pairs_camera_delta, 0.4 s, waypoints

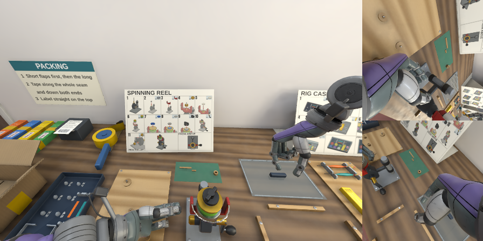R 294 133 387, -2 100 4, -48 -5 87, 15, tips 16 25 124, 15 68 125, 7 43 74, -10 40 66. L -15 245 385, 98 -14 15, 6 -52 -85, 32, tips 15 -23 125, 24 -70 125, 6 -71 125, -10 -40 66. Base. Head 3 34. Camera 514, 0 -83 -56

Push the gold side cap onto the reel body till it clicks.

R: position x=+0 y=+0 z=+0 grip=+1 thumb thumb_x=+0 thumb_y=-1 thumb_z=+0 index index_x=+0 index_y=+0 index_z=+0 middle middle_x=+0 middle_y=+0 middle_z=+0 ring ring_x=+0 ring_y=+0 ring_z=-1 | L: position x=-18 y=-32 z=+7 grip=+9 thumb thumb_x=+0 thumb_y=+5 thumb_z=+0 index index_x=+0 index_y=-4 index_z=+0 middle middle_x=+0 middle_y=-4 middle_z=+0 ring ring_x=+0 ring_y=+0 ring_z=+0 | base forward=+0 left=+0 turn_left=+0.0 | head pan=+0.0 tilt=+0.1
